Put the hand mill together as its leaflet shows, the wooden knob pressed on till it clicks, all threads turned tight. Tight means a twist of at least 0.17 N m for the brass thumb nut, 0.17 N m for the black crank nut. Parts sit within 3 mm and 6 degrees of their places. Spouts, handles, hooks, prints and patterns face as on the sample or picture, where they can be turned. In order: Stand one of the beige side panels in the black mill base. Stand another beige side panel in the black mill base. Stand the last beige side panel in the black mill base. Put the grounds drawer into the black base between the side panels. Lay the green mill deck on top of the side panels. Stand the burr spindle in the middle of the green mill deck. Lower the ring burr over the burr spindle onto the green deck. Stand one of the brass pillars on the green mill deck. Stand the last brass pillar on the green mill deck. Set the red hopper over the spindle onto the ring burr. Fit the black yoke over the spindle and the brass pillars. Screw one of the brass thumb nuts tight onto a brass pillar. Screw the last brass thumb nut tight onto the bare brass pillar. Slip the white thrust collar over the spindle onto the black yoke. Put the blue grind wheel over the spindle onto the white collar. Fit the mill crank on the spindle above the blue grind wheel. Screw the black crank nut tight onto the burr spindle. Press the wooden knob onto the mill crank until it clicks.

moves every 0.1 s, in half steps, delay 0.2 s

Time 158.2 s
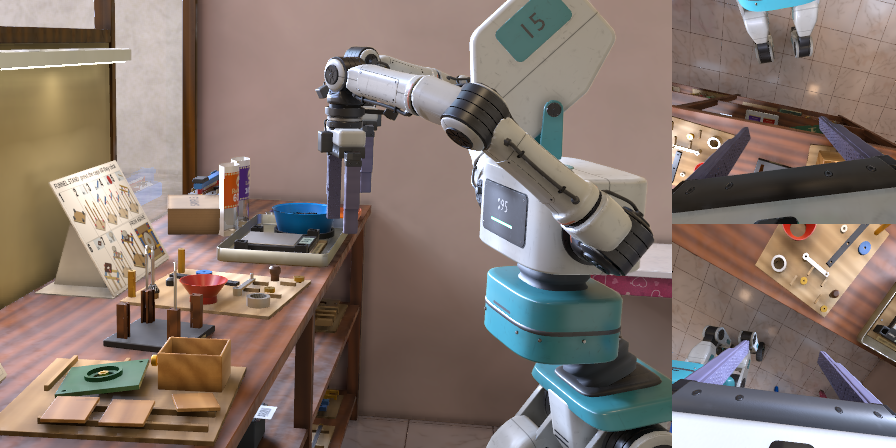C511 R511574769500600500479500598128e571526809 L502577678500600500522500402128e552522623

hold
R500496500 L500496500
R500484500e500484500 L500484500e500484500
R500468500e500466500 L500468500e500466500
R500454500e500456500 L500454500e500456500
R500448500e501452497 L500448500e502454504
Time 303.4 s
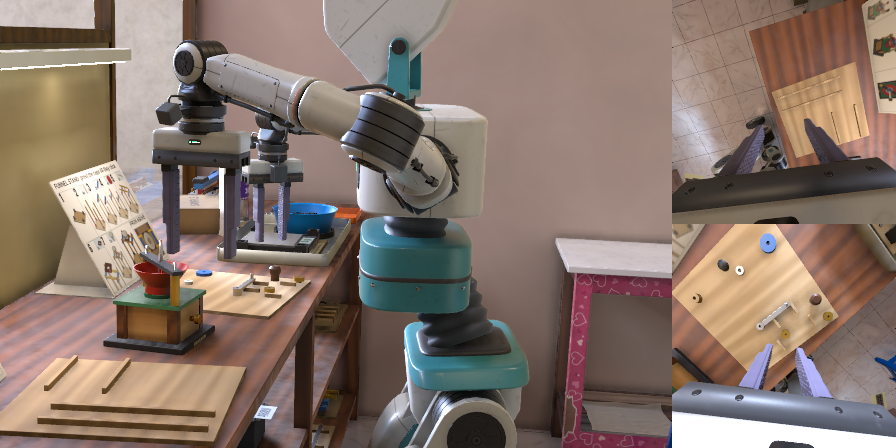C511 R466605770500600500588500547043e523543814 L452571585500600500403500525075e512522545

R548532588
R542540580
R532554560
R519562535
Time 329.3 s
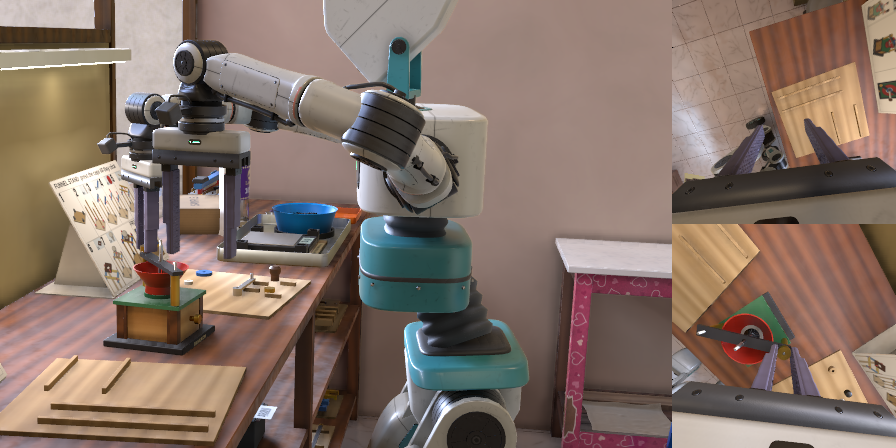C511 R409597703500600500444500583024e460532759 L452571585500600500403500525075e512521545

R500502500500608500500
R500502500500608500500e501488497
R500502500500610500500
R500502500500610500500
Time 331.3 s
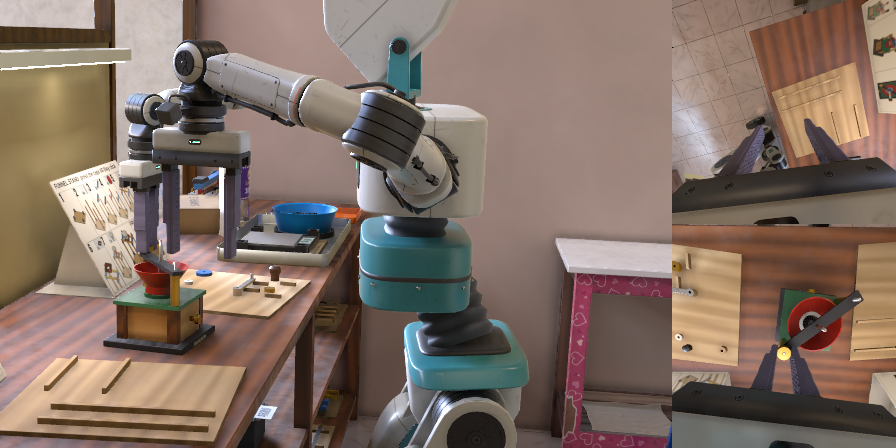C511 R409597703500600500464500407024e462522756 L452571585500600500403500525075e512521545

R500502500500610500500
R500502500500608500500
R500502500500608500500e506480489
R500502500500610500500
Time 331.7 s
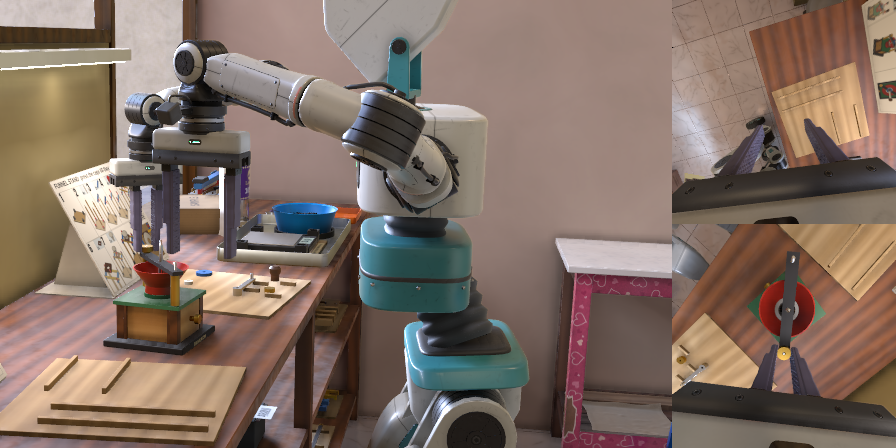C511 R409597703500600500407500463024e462519755 L452571585500600500403500525075e512521545

R500502500500602500511
R500502500500564500500
hold
hold
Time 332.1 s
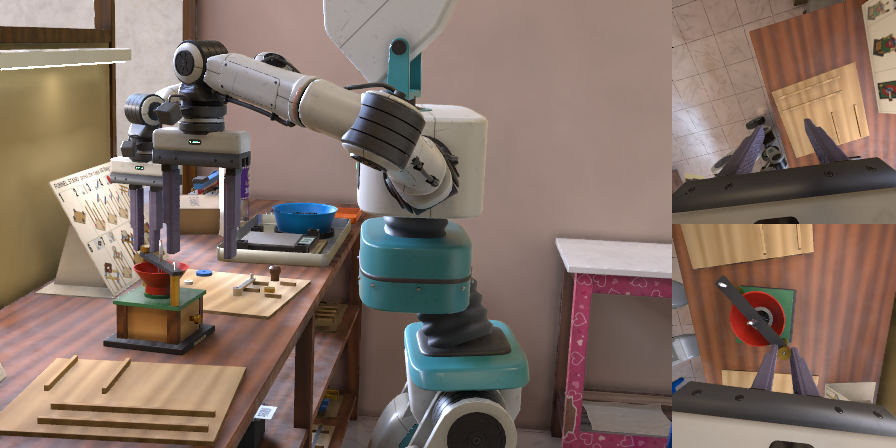C511 R409597703500600500407500537024e464515753 L452571585500600500403500525075e512522545

R500498500500492500500
R500498500500454500500
R500500500500412500500
R500502500500394500500
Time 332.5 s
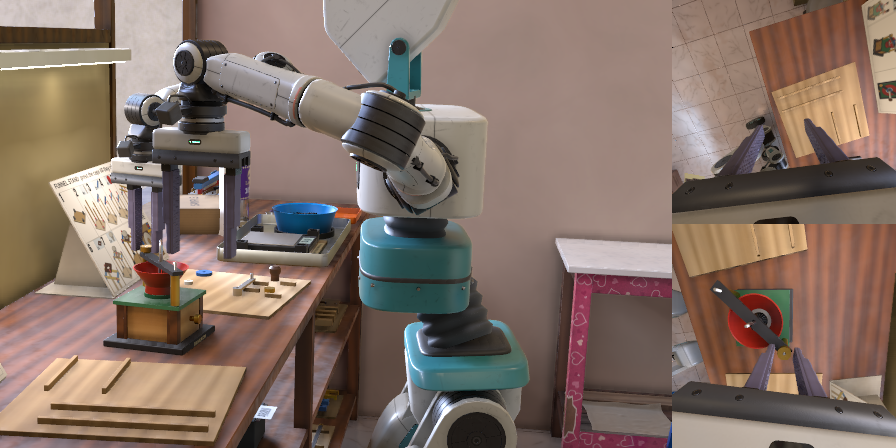C511 R409597703500600500406500535035e464515753 L452571585500600500403500525075e512522545

R499500498500392500500
R500500500500392500500
R498500501500390500500
R500500500500390500500
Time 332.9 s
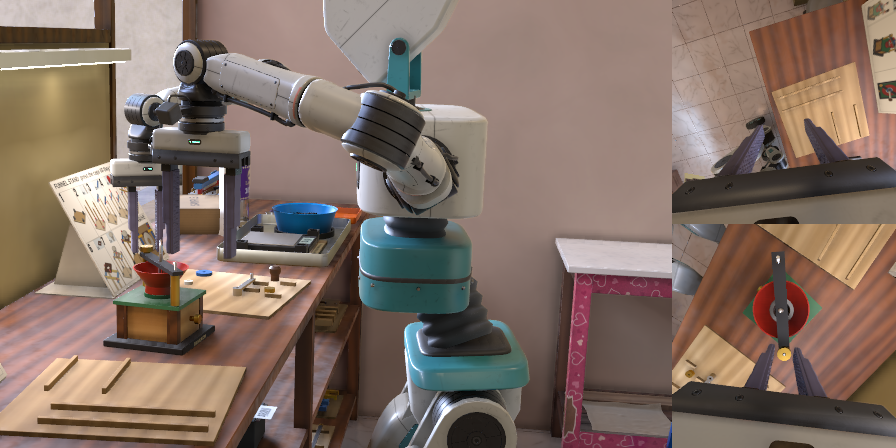C511 R409598703500600501409500459035e463519754 L452571585500600500403500525075e512522545

R500500500498392501500e499506507
R500500500498392501500
R500500500500390500500
R500502500500390500500
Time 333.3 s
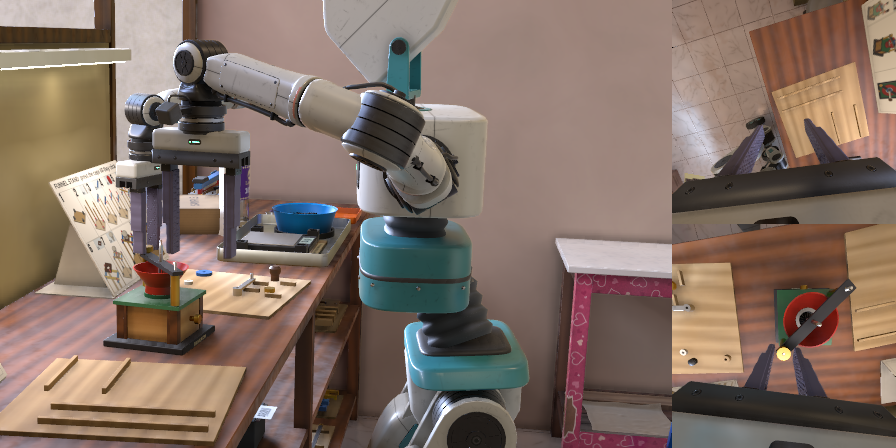C511 R409598703500600500469500405035e462522756 L452571585500600500403500525075e512521545

R500500500500392500500
R500500500500392500500
R500500500500390500500
R500500500500390500500
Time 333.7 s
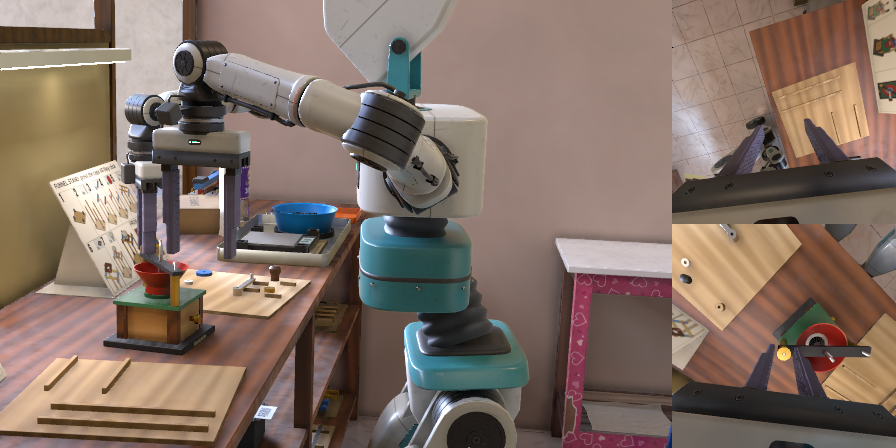C511 R409598703500600500548500412035e461525757 L452571585500600500403500525075e512521545

R500500500500390500500
R500500500500392500500e502504504
R500500500500392500500
R500500500500390500500
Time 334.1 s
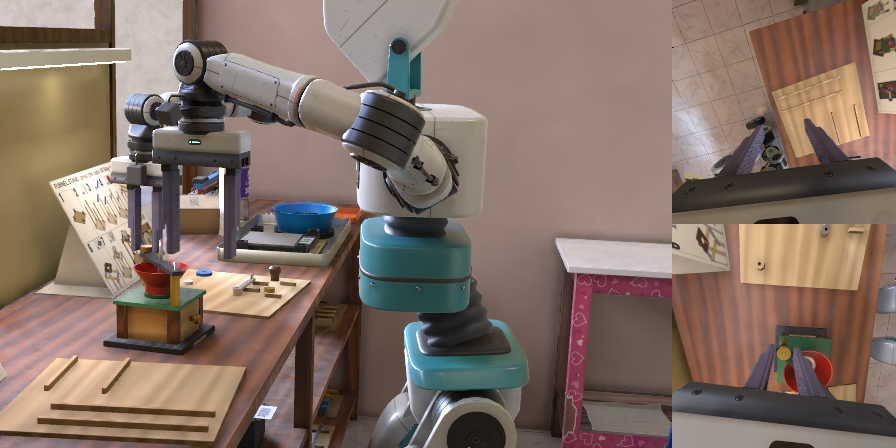C511 R409598703500600500597500477035e461528758 L452571585500600500403500525075e512521545

R500502500500390500500
R500500500500392500500
R500500500500392500500
R500500500500390500500
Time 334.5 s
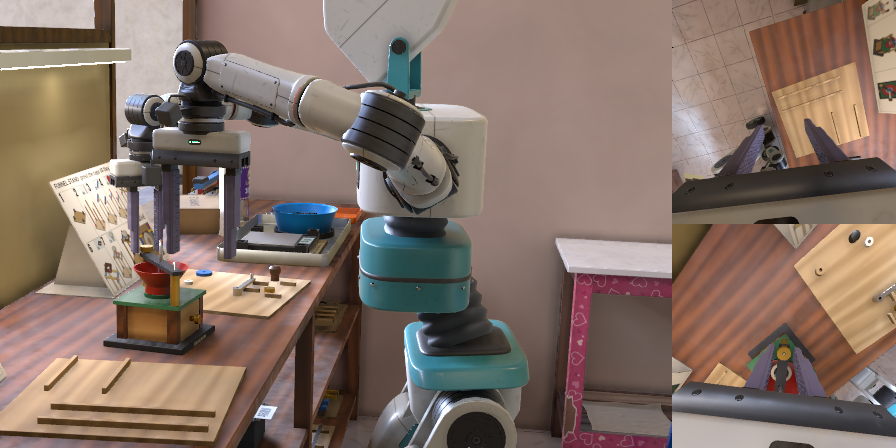C511 R409598703500600500588500547035e460529758 L452571585500600500403500525075e512521545

R500500500500390500500
R500500500500392500500e500502500
R500500500500392500479
R500500500500390500500
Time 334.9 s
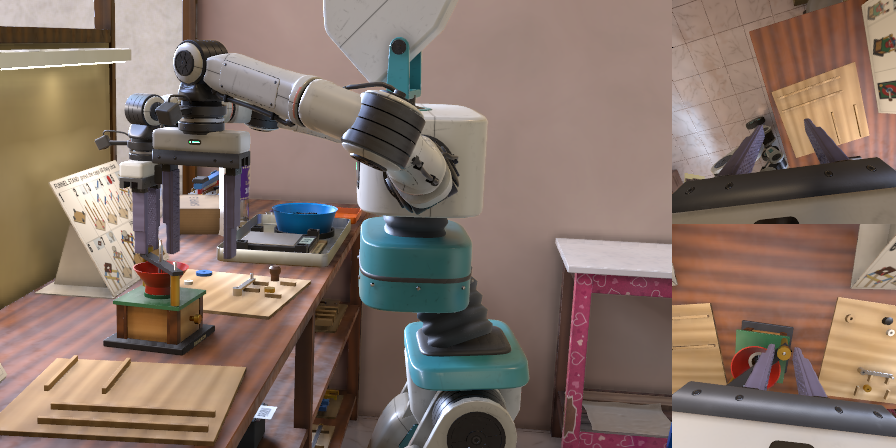C511 R409598703500600500516500599035e460532759 L452571585500600500403500525075e512521545

R500500500502398499500
R500500500502436499500
hold
hold
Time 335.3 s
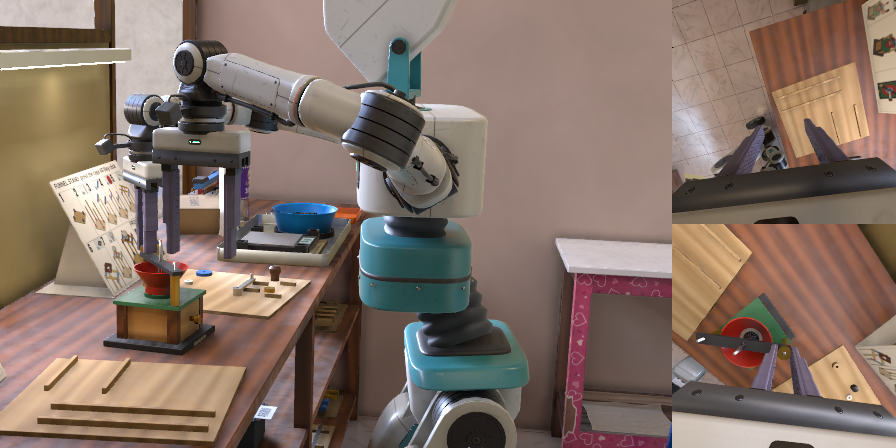C511 R409598703501600500444500583024e460533759 L452571585500600500403500525075e512521545

hold
R500500500501500502500
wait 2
R500500500500546500500
R500500500500592500500
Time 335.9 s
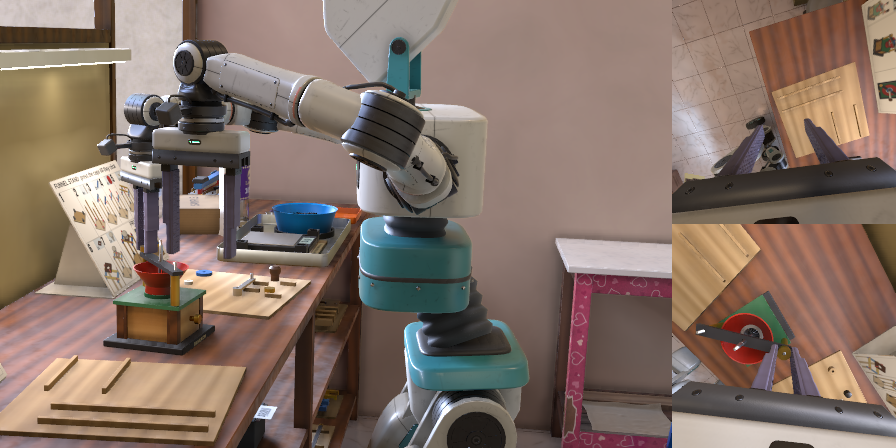C511 R409598703500600500440500580024e460533759 L452571585500600500403500525075e512521545

R500500500501608502500
R500500500501608502500e502486499
R500500500502610499500
R500500500502610499500
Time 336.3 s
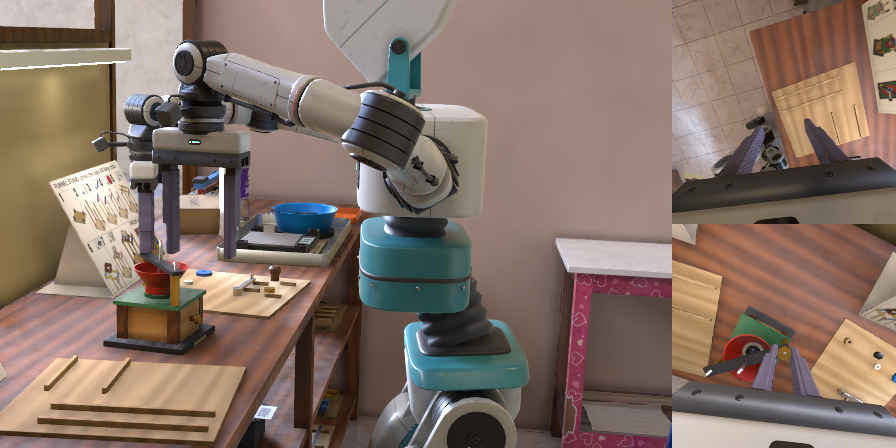C511 R409598703500600500490500600024e460532759 L452571585500600500403500525075e512521545

R500500500502608499500
R500500500502608499500
R500500500502610499500
R500500500502610499500e502486495
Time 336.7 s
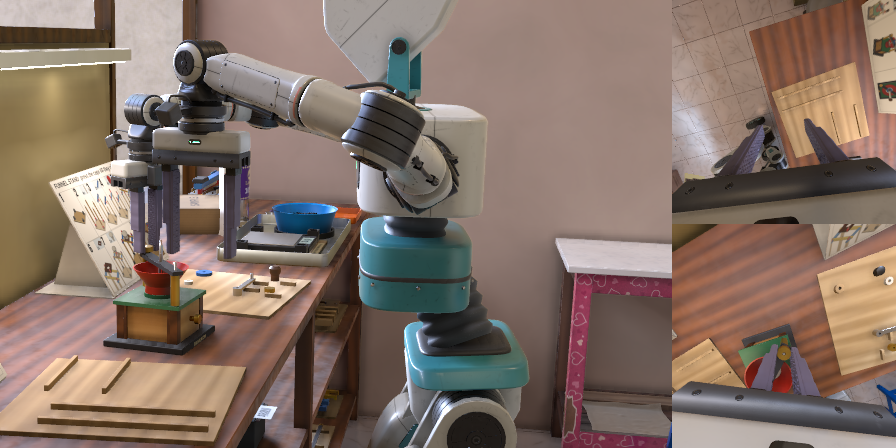C511 R409598703500600500573500568024e460530758 L452571585500600500403500525075e512521545

R500500500502610499500
R500500500502610499500
R500500500502610499500
R500500500500608500500
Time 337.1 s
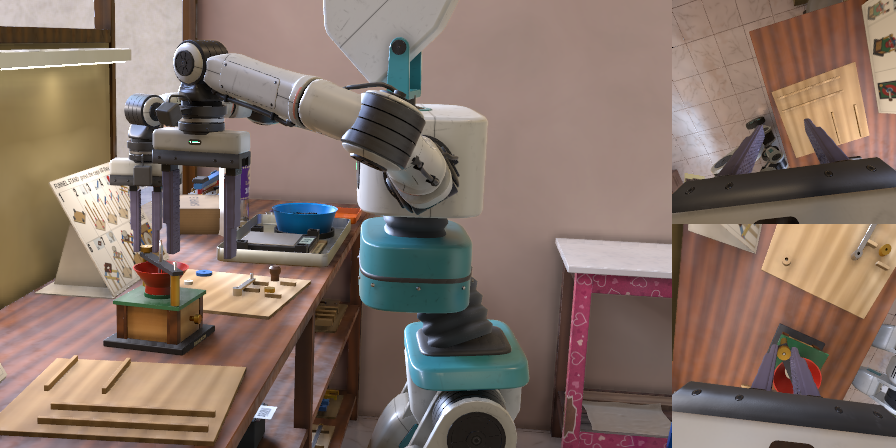C511 R409598703500600500600500491024e461528758 L452571585500600500403500525075e512522545

R500500500500608500500
R500500500500610500500e503484497
R500500500500610500500
R502500499500610500500
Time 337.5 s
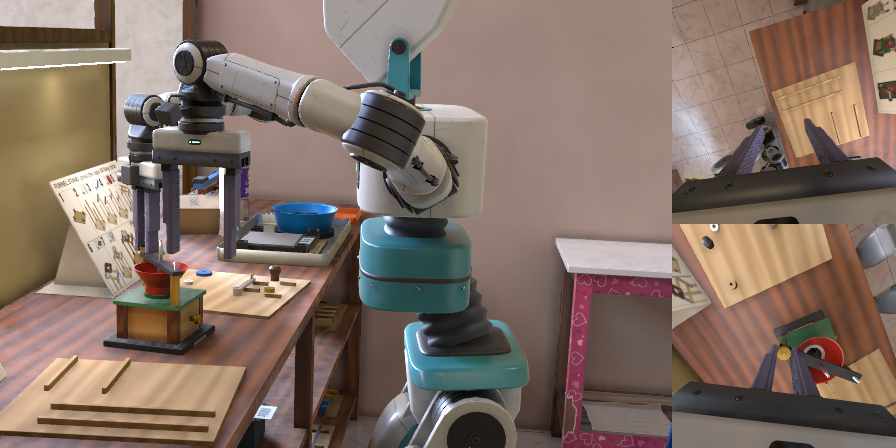C511 R409598703500600500562500421024e461526757 L452571585500600500403500525075e512522545

R502500499500610500500
R502500499500608500500
R502500499500608500500
R502500499500610500500e502482490
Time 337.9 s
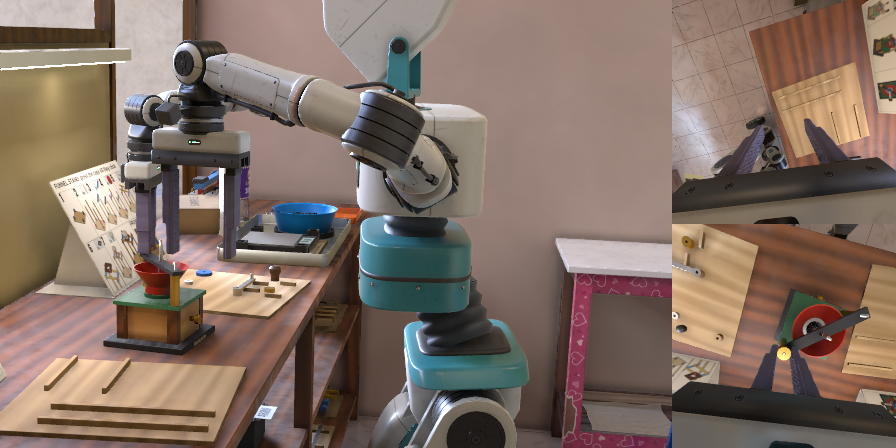C511 R409598703500600500483500401024e461523757 L452571585500600500403500525075e512521545

R502500499500610500500
R502500499500608500500
R502500499500608500500
R502500499500610500500
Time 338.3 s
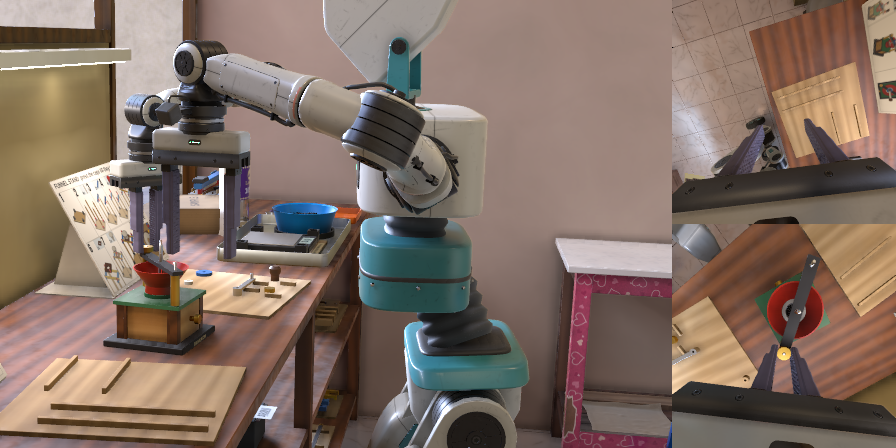C511 R409598703500600500416500445024e462520756 L452571585500600500403500525075e512521545

R500500500500610500500
R500500500500602500511e505480487
R500500500500564500500
R500500500500516500500
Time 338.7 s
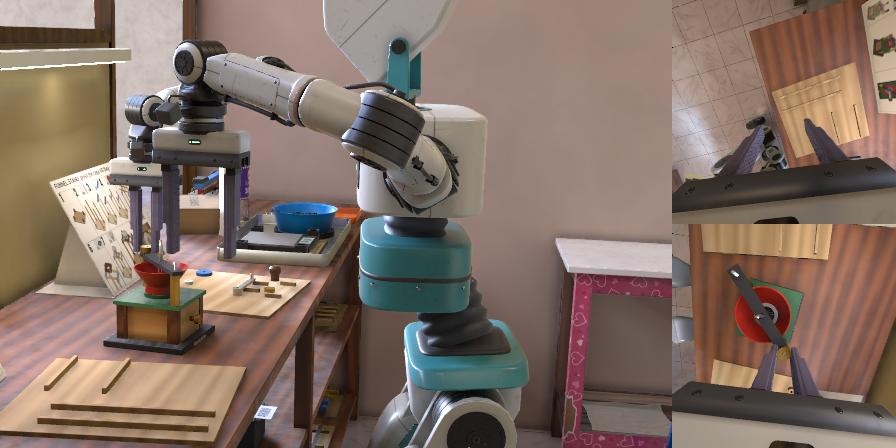C511 R409598703500600500403500524024e463517754 L452571585500600500403500525075e512521545

R500500500500460500500
R500500500500418500500
R500500500500400500500
R500498500500398500500
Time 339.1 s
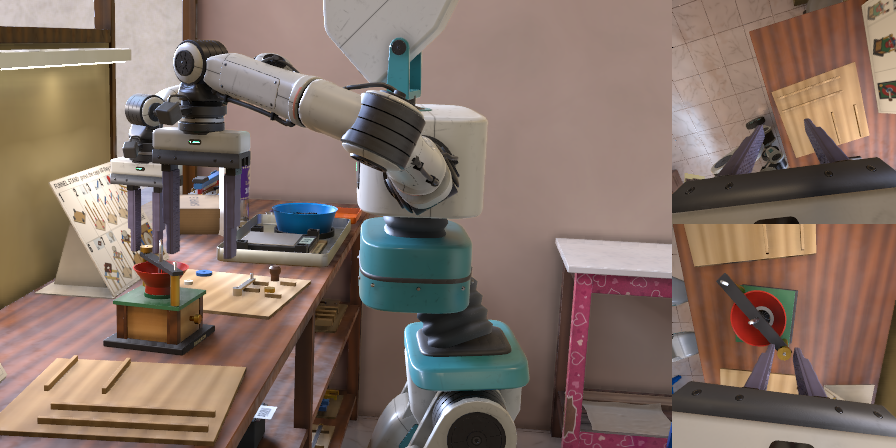C511 R409598703500600500402500521035e464516753 L452571585500600500403500525075e512522545

R498500501500400500500
R498500501501400502500
R500500500501398502500
R502500499500398500500
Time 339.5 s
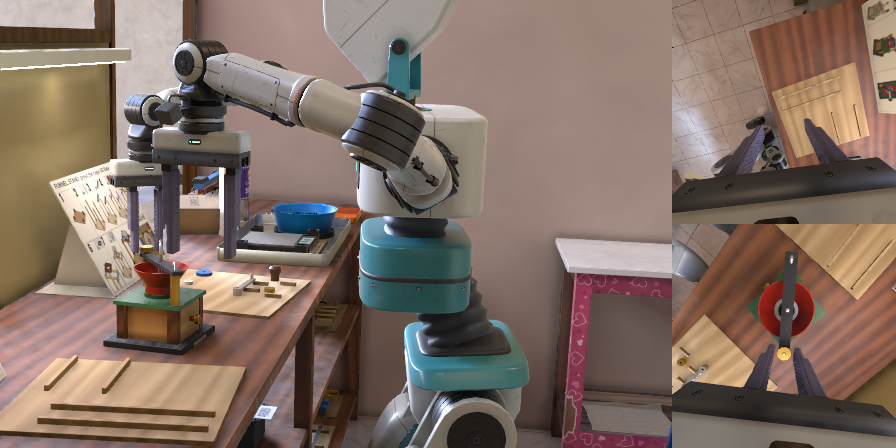C511 R409598703500600500415500447035e462520755 L452571585500600500403500525075e512522545

R500500500500398500500
R500500500500398500500
R500500500500398500500e499506503
R500500500500398500500
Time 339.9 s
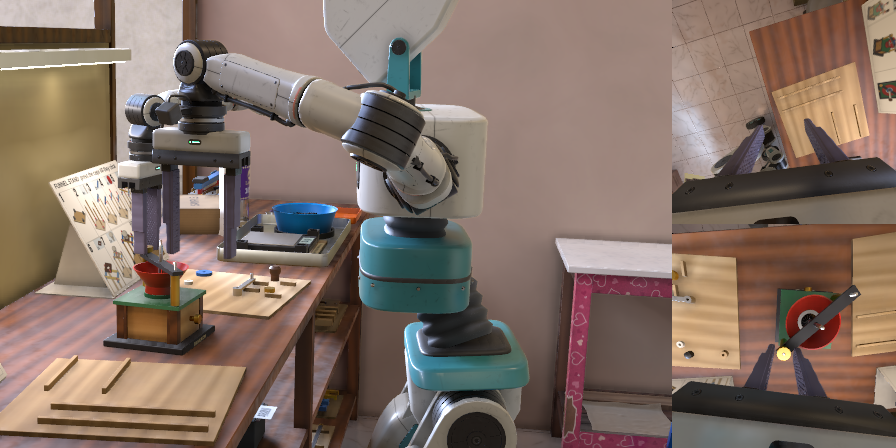C511 R409598703500600500467500406035e462523757 L452571585500600500403500525075e512522545

R500500500500400500500
R500502500500400500500
R500500500500398500500
R500500500500398500500
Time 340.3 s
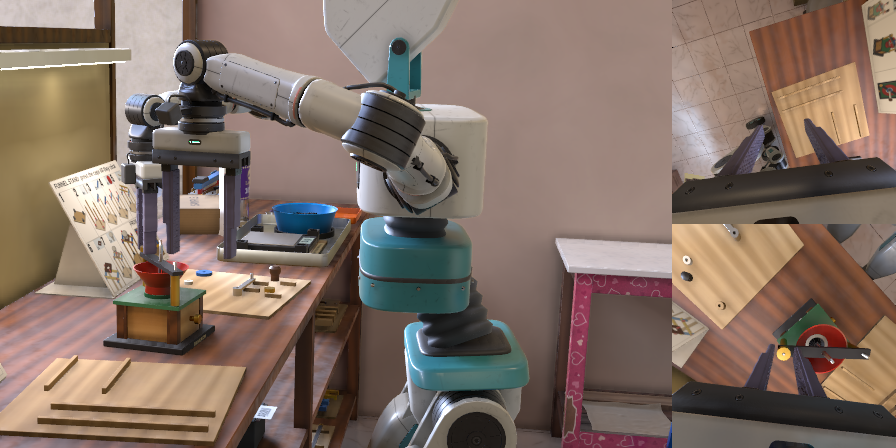C511 R409598703500600500550500413035e461525757 L452571585500600500403500525075e512522545

R500500500500398500500
R500500500500398500479
R500500500500398500500e497504499
R500500500500406500500
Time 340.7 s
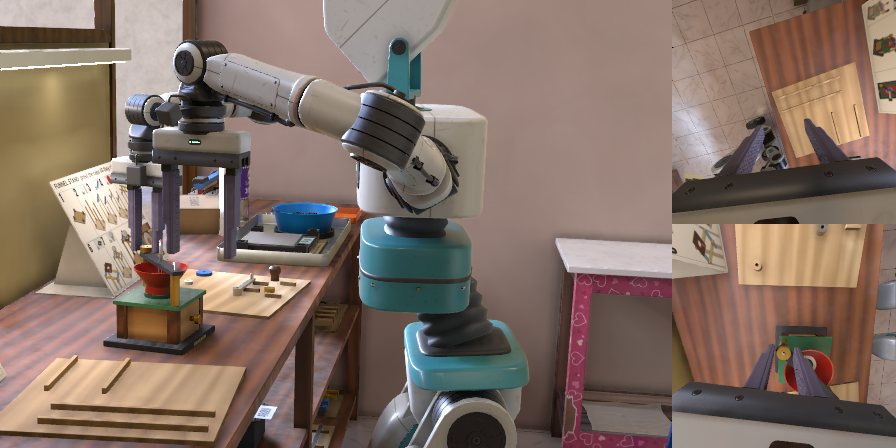C511 R409598703500600500596500473035e461528758 L452571585500600500403500525075e512522545

R500500500500442500500
hold
hold
R500500500500500500500
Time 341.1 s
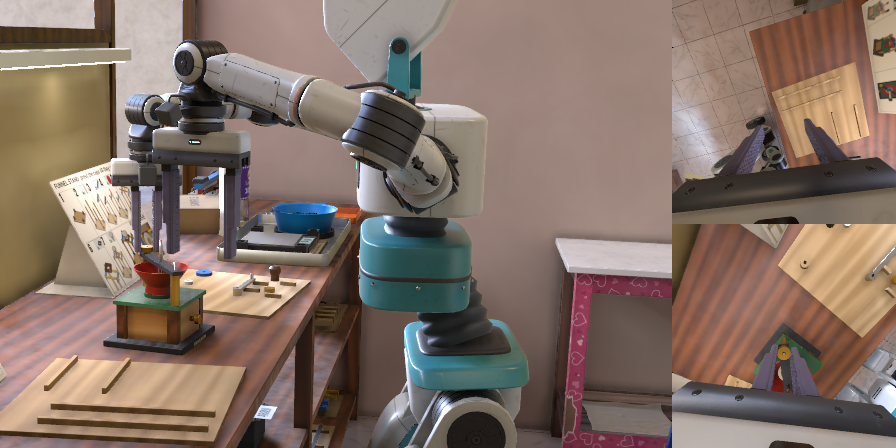C511 R409598703500600500596500527023e461529758 L452571585500600500403500525075e512521545

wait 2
R500500500500542500500
R500500500500586500500
R500500500500602500500
R500500500500602500500
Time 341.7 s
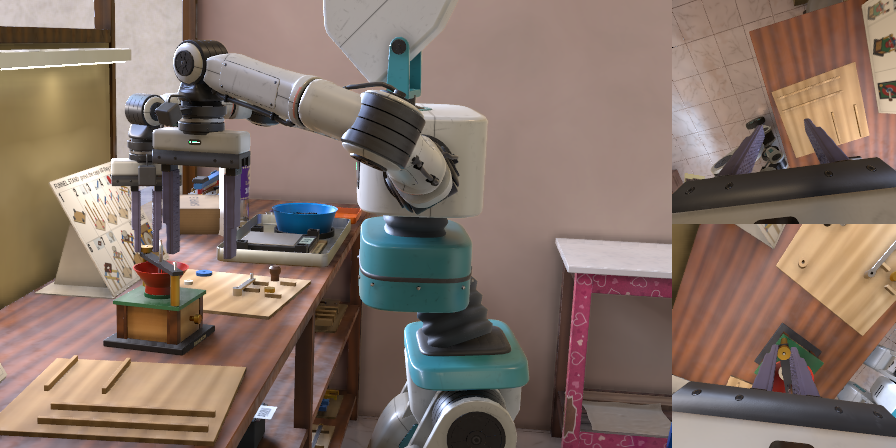C511 R409598703500600500599500515022e461529758 L452571585500600500403500525075e512521545

R500500500499600498500e502486495
R500500500499602498500
R500500500500602500500
R500500500500602500500
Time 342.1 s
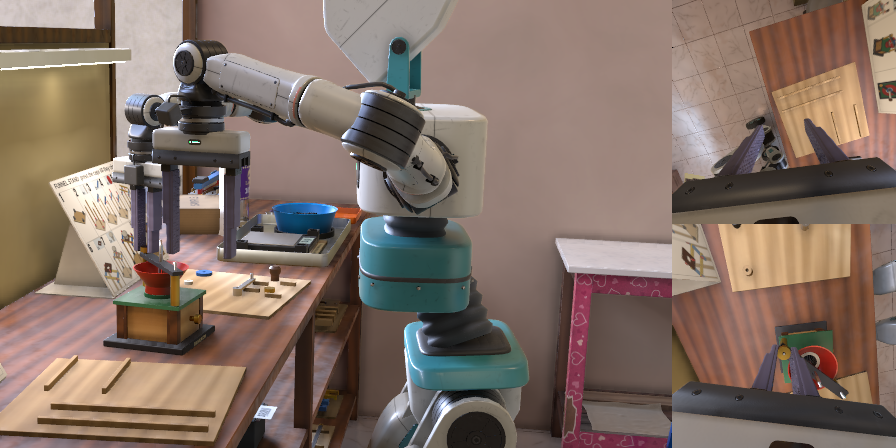C511 R409598703500600500582500442022e461526758 L452571585500600500403500525075e512521545

R502500499500602500500
R502500499500600500500
R500500500500500500500
hold
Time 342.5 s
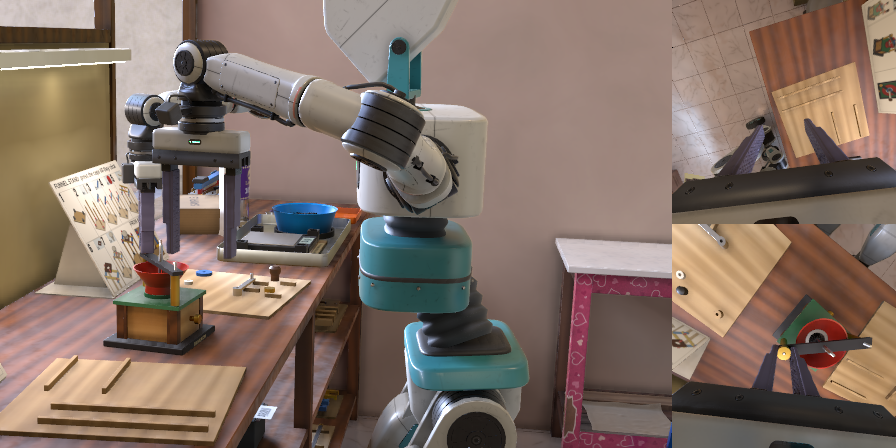C511 R409598703500600500520500402022e461524757 L452571585500600500403500525075e512521545

hold
hold
hold
R500500500500500500500
